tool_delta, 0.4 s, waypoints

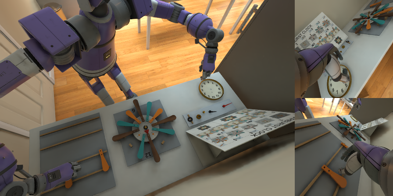R -324 729 11, 0 100 0, 87 0 49, 29, tips 15 25 125, 24 69 126, 6 69 125, -10 40 66. L 340 666 523, 0 100 0, 6 0 100, 21, tips 17 -21 107, 17 -72 108, 6 -43 74, -10 -40 66. Base. Camera 785, 3 88 48, 100 -3 0

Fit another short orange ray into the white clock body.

R495461507501500517501t500499500m500500500r500500500 L500500500500500500501t500501500i500500500m500500500r500500500 B500500500
